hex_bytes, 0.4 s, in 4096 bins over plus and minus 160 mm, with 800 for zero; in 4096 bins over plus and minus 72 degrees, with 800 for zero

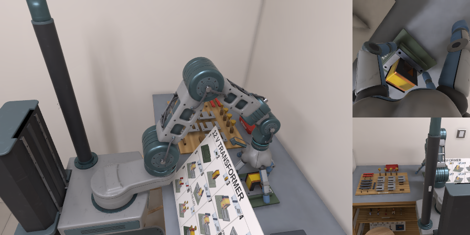R 308 723 585, 1 100 -5, 98 0 19, 101, tips 0 -60 158, 116 0 145, 0 60 158, -115 0 145. Base. Camera 764, 1 60 80, 100 -2 0

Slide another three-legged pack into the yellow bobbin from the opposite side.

7FE8017D58008008005E88008008008248007E48008008007D58007D8800800800
